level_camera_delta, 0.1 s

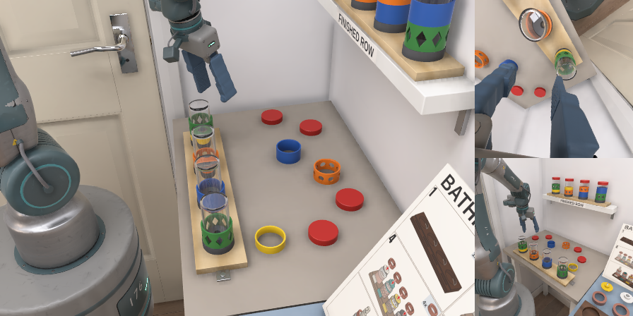R -93 465 897, 13 97 18, -72 -4 70, 63. Camera 639, -3 59 80, 100 5 0

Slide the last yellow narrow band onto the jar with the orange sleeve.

R533514455497498503500
